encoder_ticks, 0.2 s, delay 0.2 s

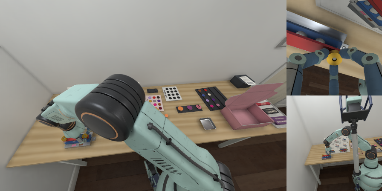R joints -52 37 83 -10 54 169, 335 455 74, 0 0 -100, -36 -93 0, 23, tips 0 -19 147, 17 10 146, -18 9 146. Torso joints 194. Base. Camera 50 185 659, 61 -21 -77, -33 -95 0
1457,2474,2988,1932,2658,3965,23,0,-19,147,17,10,146,-18,9,146,194,0,0,2048

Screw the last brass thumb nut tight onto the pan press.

1457,2475,2988,1933,2658,3859,30,0,-24,147,21,12,146,-22,12,146,194,0,0,2048
